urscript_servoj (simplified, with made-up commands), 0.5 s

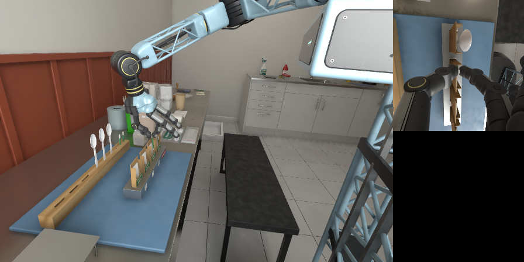R joints 50 89 62 104 80 -81 40, 646 -129 154, -12 -30 -95, -95 -25 20, 0, tips 0 -12 176, 30 110 168, 0 10 178, -30 111 167. Torso joints 785. Base. Camera 200 513 482, 34 -86 -37, -92 -39 7
servoj([0.8677, 1.5548, 1.0821, 1.8108, 1.3911, -1.4150, 0.7026])
rq_move(255)
set_thumb([0.000, -0.012, 0.176])
set_index([0.030, 0.110, 0.168])
set_middle([0.000, 0.010, 0.178])
set_ring([-0.030, 0.111, 0.167])
set_torso([0.785])
set_base([0.000, 0.000, 0.0000])

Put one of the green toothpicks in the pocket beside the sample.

servoj([0.8691, 1.5558, 1.0799, 1.8132, 1.3878, -1.4116, 0.7054])
set_thumb([0.000, -0.011, 0.176])
set_middle([0.000, 0.008, 0.178])
set_ring([-0.030, 0.111, 0.168])
set_base([0.000, 0.000, 0.0003])
